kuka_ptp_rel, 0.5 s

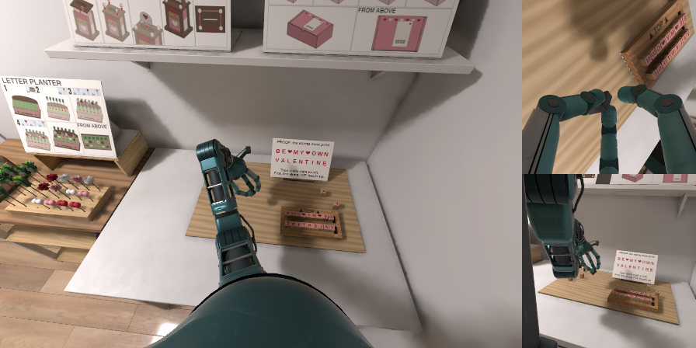R joints -24 36 89 -24 -102 160, 537 80 118, -12 -56 -82, -89 -31 34, 16, tips 0 -15 152, 18 10 153, -12 7 153. Torso joints 613. Base. Camera 107 7 724, 64 6 -76, 9 -100 0

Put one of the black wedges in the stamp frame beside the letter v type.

PTP_REL {A1 15.84, A2 0.95, A3 3.92, A4 49.52, A5 -5.47, A6 -12.00}
GRIP(0.9)
